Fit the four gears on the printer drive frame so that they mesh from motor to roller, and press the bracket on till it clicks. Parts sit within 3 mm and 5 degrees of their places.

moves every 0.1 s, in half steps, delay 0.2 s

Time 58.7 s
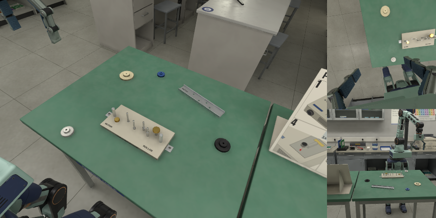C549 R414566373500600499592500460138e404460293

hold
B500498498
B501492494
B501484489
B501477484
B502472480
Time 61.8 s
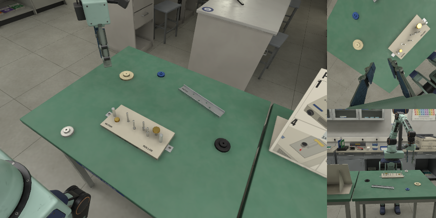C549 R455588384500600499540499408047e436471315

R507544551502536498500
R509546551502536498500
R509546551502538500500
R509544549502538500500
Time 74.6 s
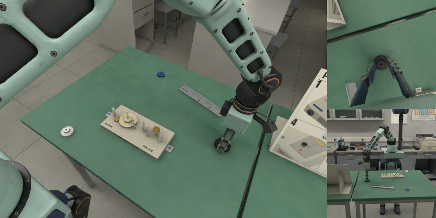C549 R559633333500600500448500415042e494507316

hold
hold
hold
hold
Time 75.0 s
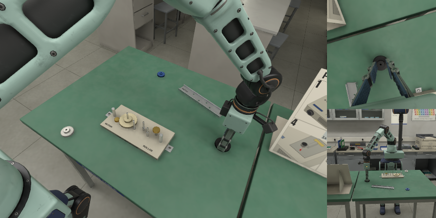C549 R559633333500600500448500415031e494507316

hold
hold
R498502498500500500517
R498500498
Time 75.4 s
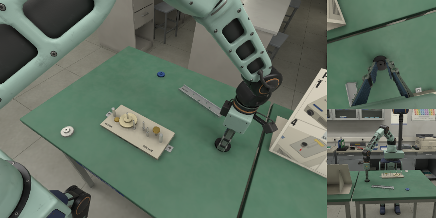C549 R559633333500600500448500415030e494507316

hold
hold
hold
hold
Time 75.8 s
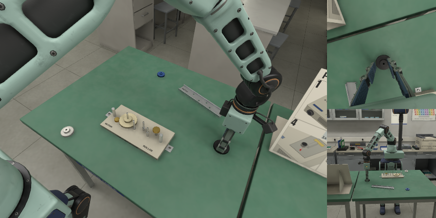C549 R559633333500600500448500415042e494506316

hold
R502484500
R502470502
R502466502
R502476502
R502486502
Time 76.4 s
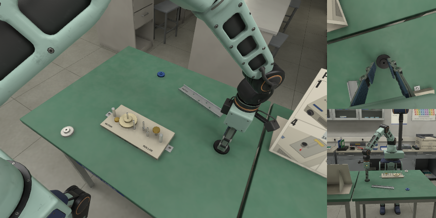C549 R559629333500600500448500415042e493505315

hold
R500502500
hold
hold
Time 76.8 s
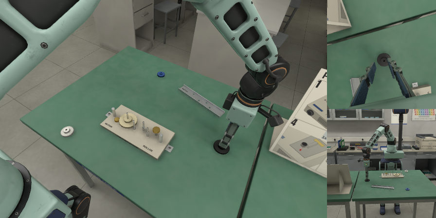C549 R559626333500600500448500415042e492503315

hold
R495514491
R489528485
R491534489
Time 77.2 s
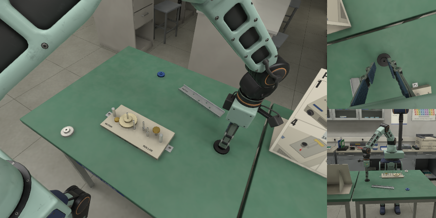C549 R559626333500600500448500415042e492503315

R496530496
R498518498
hold
R500506500500500500490
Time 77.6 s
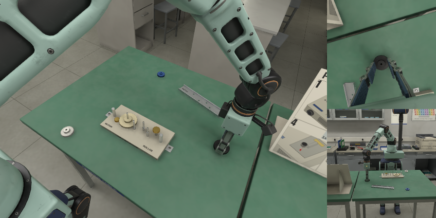C549 R558633331500600500448500414042e493505315

R500504500500500500490
R500504500500500500490
R500506500500500500464
hold
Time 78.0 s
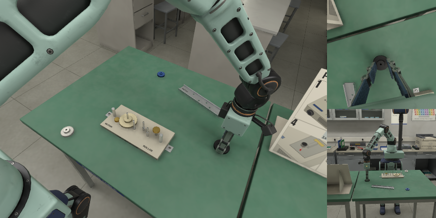C549 R558633331500600500448500414032e493505315

hold
hold
hold
hold
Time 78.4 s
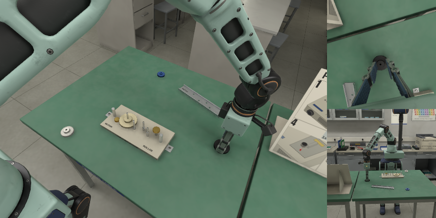C549 R558633331500600500448500414031e493505315

hold
R500502500500500500512
R500500500
hold
hold
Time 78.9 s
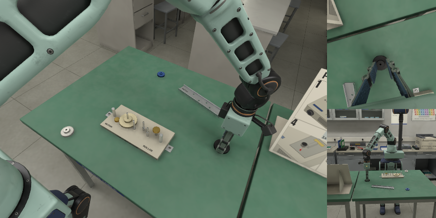C549 R558633331500600500448500414037e493505315

hold
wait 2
R502484500
R502470500
R502468502
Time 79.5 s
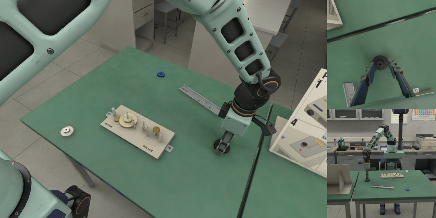C549 R557633331500600500448500414043e493505315

R502474502
R502486502
hold
R500502500
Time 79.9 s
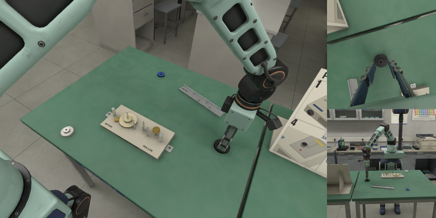C549 R558626331500600500448500414043e491502314

hold
hold
hold
R500516502
R500530502
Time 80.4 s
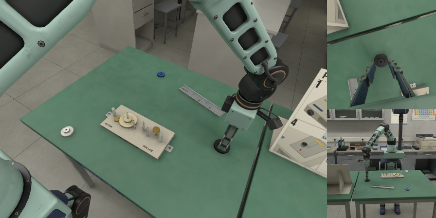C549 R558626331500600500448500414043e491502314

R500534502
R500528500
R500516500
hold
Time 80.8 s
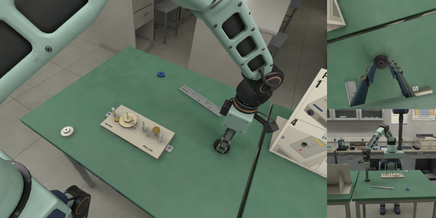C549 R558631332500600500448500414043e493505315

R500506500500500500490
R500506500500500500490
R500506500500500500490
R500506500500500500467
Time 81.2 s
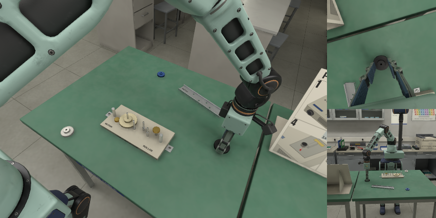C549 R558633332500600500448500414042e494506315

hold
hold
hold
hold
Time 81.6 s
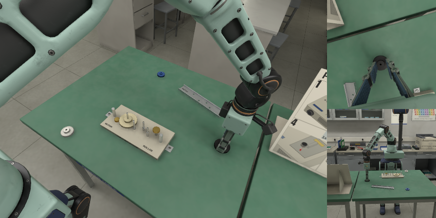C549 R558633332500600500448500414031e494506315

hold
hold
R498482500
R492458501
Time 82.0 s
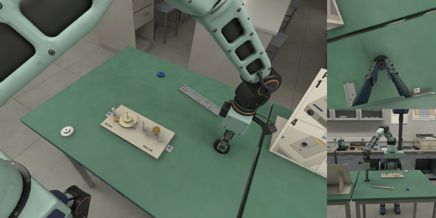C549 R558633332500600500448500414024e494506316

R471440505
R445442509
R422454515
R404464517
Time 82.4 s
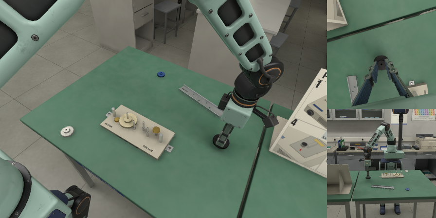C549 R555625332500600500448500414024e489500315

R396470516
R396472516
R396476518500500502500
R396480520
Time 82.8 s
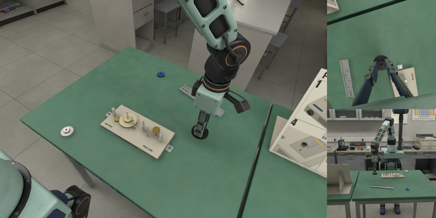C549 R533616336501600500448500414024e475486315

R396486520
R394490518
R392496518
R394498518
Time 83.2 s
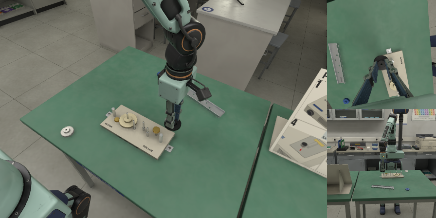C549 R510612340501600500448500414024e460477313

R400500519
R408502518
R435512512
R463520507
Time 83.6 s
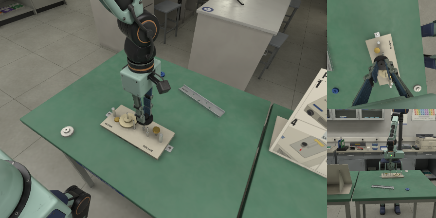C549 R490612343501600500448500414024e448471311

R486518505
R496510502
R500504500
hold
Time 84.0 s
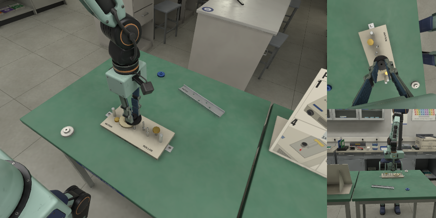C549 R480615345500600499448500414024e444471313

R500502500
hold
hold
hold
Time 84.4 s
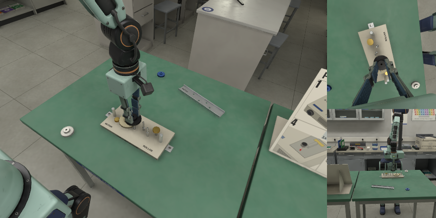C549 R480615345500600500448500414024e445472313

R500502500
R500506500
R502508500
R500510500
R500510500
R500510500
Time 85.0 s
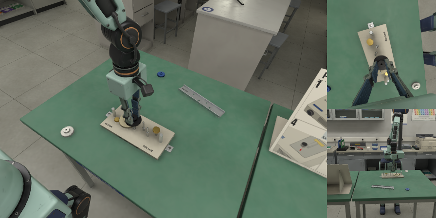C549 R481617345500600500448500414024e445472314

R500506500
hold
hold
R500518500
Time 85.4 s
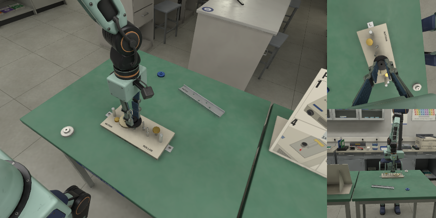C549 R480618345500600499448500414024e446473315

R500538500
R500544500
R500534500502500500517
R500518500
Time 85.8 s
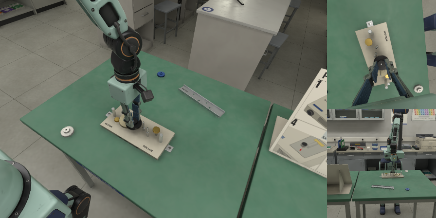C549 R480623345500600499448500414024e448475318

hold
hold
hold
hold
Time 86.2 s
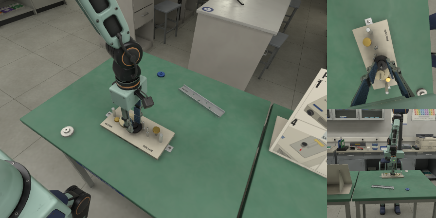C549 R480627345500600500448500414041e451478320

R500480500
R500454500
R494430497
R486426497498500500492
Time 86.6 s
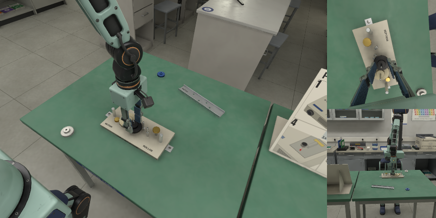C549 R481625345500600500448500414041e450477319

R464446499
R440476498
R416500496500500500500
R400512495
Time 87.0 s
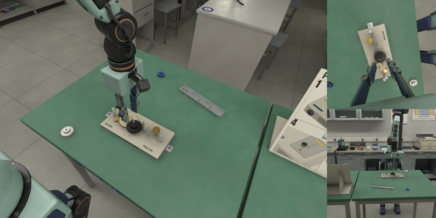C549 R478612345500600500448500414038e441469309

R392520494
R392522496500500502500
R390524494
R392526494
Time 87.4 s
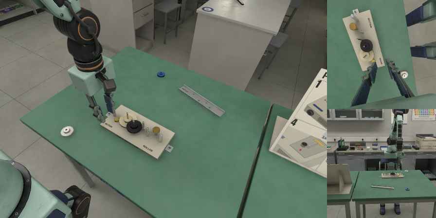C549 R459613344501600500448500414034e432467307

R396528494
R406528495
R426522495
R448514497
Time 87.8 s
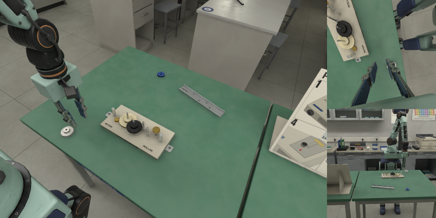C549 R433619342501600500448500414034e423468309

R474508498
hold
hold
hold
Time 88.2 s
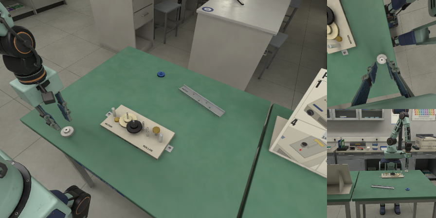C549 R422623341501600500448500414034e416470312

R500500500
hold
R500504500
R500516498
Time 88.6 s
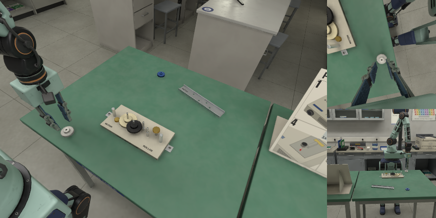C549 R422623341500600500448500414034e417470312

R502530496
R502536496
R500536496
R500532498
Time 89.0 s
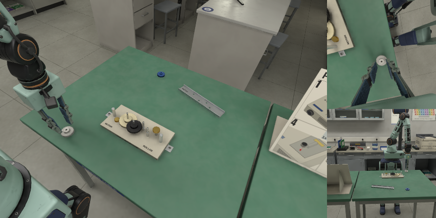C549 R422627341500600500448500414034e417472316

R500526500
R500514500
R498508500500500500490
R498508500500500500490
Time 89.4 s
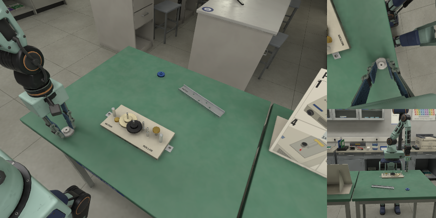C549 R422633341500600500448500414034e419476323

R500508500500500500490
R502508502500500500474
hold
hold
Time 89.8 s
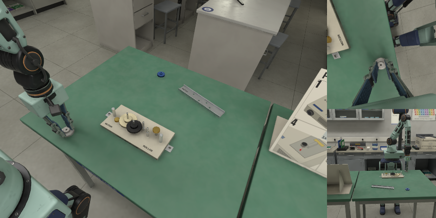C549 R422633340500600500448500414019e420477323

hold
hold
R502484500
R508460501
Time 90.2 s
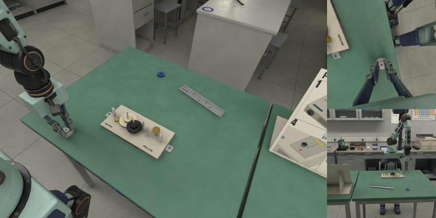C549 R422633341500600499448500414018e420477323

R530444501
R556444501
R582452504
R598462503
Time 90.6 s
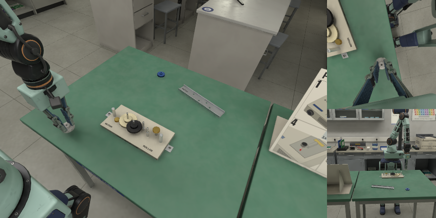C549 R426624341500600500448500414018e420472315

R606470504
R608472504
R610474506
R610478506e542502498
